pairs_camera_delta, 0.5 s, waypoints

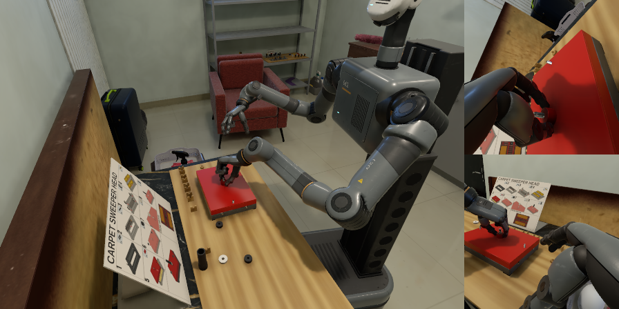R 22 -105 1237, 11 99 -3, -85 7 -53, 96, tips 17 -13 122, 29 106 123, 6 106 125, -13 40 66. L -34 102 1050, -34 88 32, 71 47 -53, 10, tips 16 -27 123, 25 -63 125, 6 -45 64, -14 -42 57. Base. Camera 748, -3 -83 -56

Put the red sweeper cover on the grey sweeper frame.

R: position x=+0 y=+0 z=+0 rotation rx=+0.3 ry=+0.0 rz=+0.4 grip=-28 thumb thumb_x=+0 thumb_y=+16 thumb_z=+2 index index_x=-2 index_y=-20 index_z=+1 middle middle_x=+0 middle_y=-22 middle_z=+0 ring ring_x=+0 ring_y=+0 ring_z=-1 | L: position x=+0 y=-1 z=-1 rotation rx=-0.2 ry=+0.1 rz=-0.1 grip=+4 thumb thumb_x=+0 thumb_y=+3 thumb_z=+0 index index_x=+0 index_y=-3 index_z=+0 middle middle_x=+0 middle_y=+0 middle_z=+0 ring ring_x=+0 ring_y=+0 ring_z=+0 | base forward=+0 left=+0 turn_left=+0.0
